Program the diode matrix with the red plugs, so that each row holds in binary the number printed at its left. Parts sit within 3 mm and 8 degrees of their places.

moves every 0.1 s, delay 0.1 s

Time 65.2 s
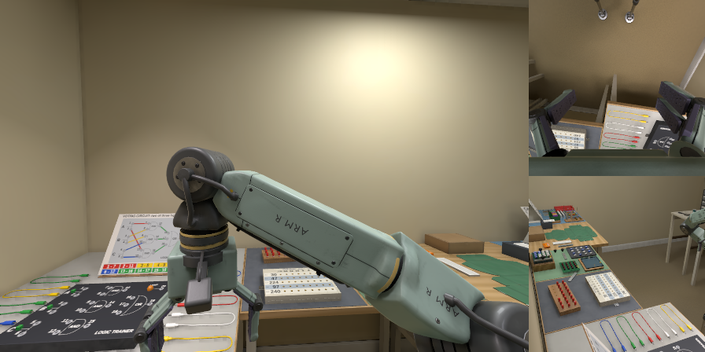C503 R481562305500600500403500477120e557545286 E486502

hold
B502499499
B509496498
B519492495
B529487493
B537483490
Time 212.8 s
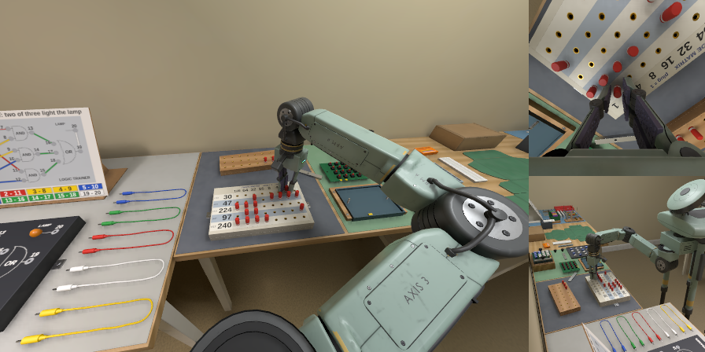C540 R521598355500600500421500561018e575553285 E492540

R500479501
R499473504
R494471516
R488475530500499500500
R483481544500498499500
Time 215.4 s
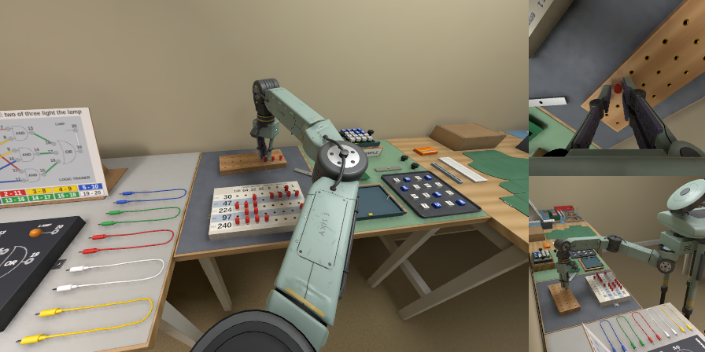C540 R503597400500600500416500555018e540554320 E492540

R500508500500500500482
R500504500
R500502500
hold
hold
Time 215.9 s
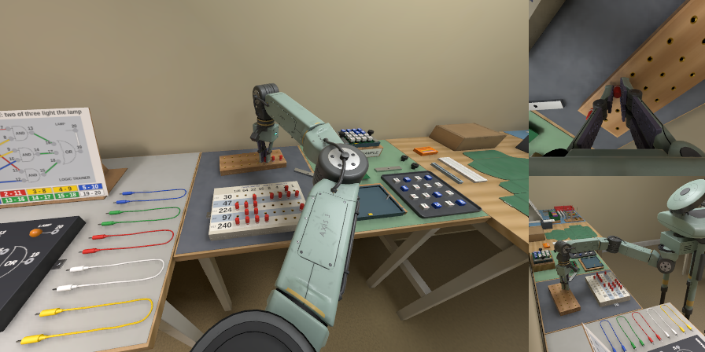C540 R503599400500600500416500555010e541555320 E492540

hold
hold
R500495500
R500488500
R500478500
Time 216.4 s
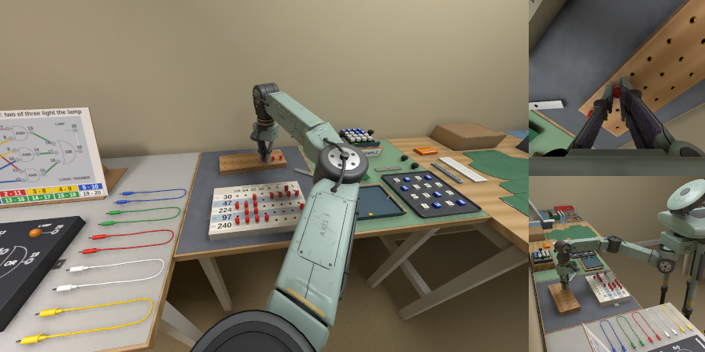C540 R503597400500600500416500555009e540554320 E492540

R500473497
R503470485
R507471471500501500500
R511476457500502500500
R513484448499503500500
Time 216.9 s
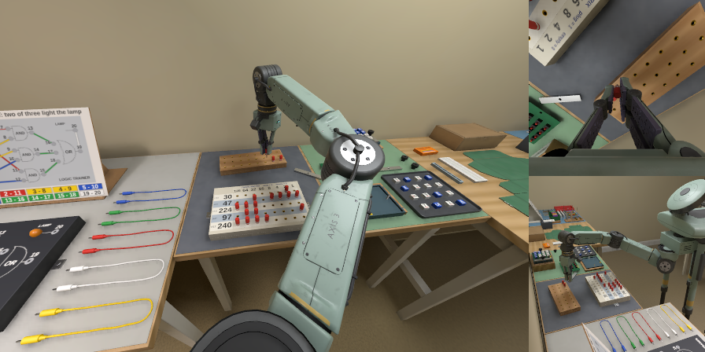C540 R506583390500600501417500556009e547546313 E492540

R514493443499503500500
R514498443498503501500
R513503446498503501500
R512505451498503501500e529499464
R510509460499503500500
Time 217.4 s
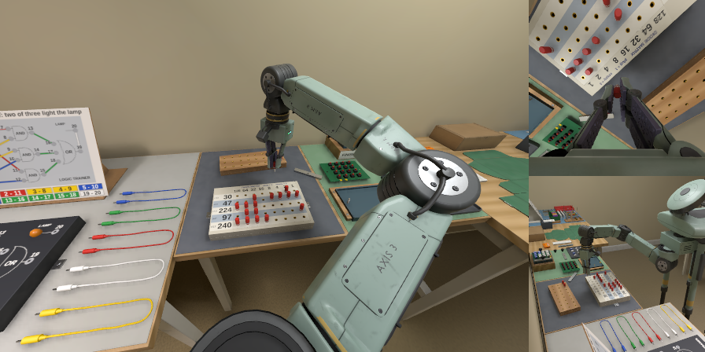C540 R512582363500600501420500560009e566544294 E492540

R507511469
R504515483
R502518494
R500516499
R499512500
